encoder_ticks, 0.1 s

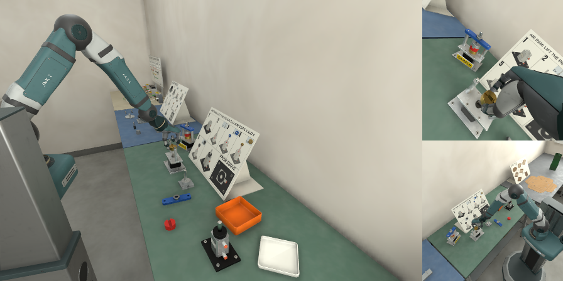R joints 55 34 117 -9 10, 389 -433 119, 10 5 -99, 45 -89 0, 20, tips 15 23 124, 15 70 125, 7 45 63. Torso joints 715. Base. Camera -609 -437 587, 89 -17 -41, -20 -98 -3
2674,2439,3380,1946,2166,20,15,23,124,15,70,125,7,45,63,715,0,0,2048

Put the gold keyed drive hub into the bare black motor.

2669,2474,3373,1917,2166,4,15,35,121,17,56,122,7,45,63,715,0,0,2048
